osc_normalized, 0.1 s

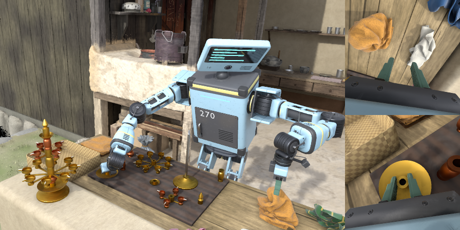R 511 -455 35, -31 -66 -68, -91 42 0, 26. L 434 437 237, -1 0 -100, 99 14 -1, 43. Base. Camera 1514 575 900, -80 -49 -34, -53 84 5

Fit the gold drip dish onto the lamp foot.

[-0.001, 0.000, 0.006, 0.000, 0.000, 0.000, 1.00, 0.000, 0.000, 0.000, 0.000, 0.000, 0.000, 0.23, 0.000, 0.000, 0.000]
